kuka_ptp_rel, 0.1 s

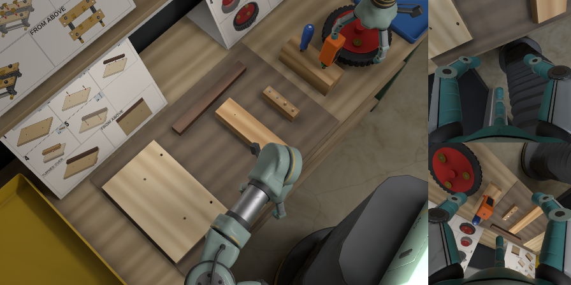R joints 117 63 -94 102 -124 136 80, 435 -379 308, 0 1 -100, 0 100 1, 121, tips 0 -69 147, 59 34 147, -59 34 147. L joints 94 24 -89 115 -122 112 -35, 415 61 168, 0 1 -100, 0 -100 -1, 83, tips 0 55 147, 40 -23 147, -41 -24 147. Torso joints 368. Base. Camera 331 400 1345, 22 -30 -93, -81 -58 0

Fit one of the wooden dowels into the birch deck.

R: GRIP(115.2)
R: SET_thumb({thumb_x 0.0, thumb_y 1.0, thumb_z 0.0})
L: PTP_REL {A1 -0.04, A2 -0.11, A3 -0.03, A4 0.00, A5 -0.02, A6 -0.05, A7 0.14}
L: GRIP(63.8)
L: SET_thumb({thumb_x 0.0, thumb_y -2.5, thumb_z 0.0})
L: SET_index({index_x -3.9, index_y 1.7, index_z 0.0})
L: SET_middle({middle_x 2.8, middle_y 1.5, middle_z 0.0})
